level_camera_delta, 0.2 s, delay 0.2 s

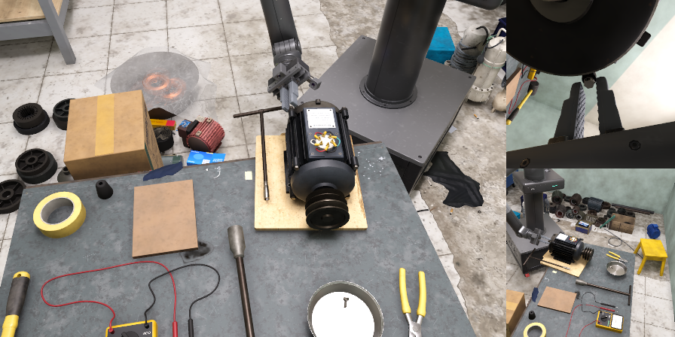R 81 710 774, -2 0 -100, 70 -72 -1, 15. Camera 871, -1 78 62, 100 1 0

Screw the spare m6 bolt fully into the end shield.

R503499499501500554492
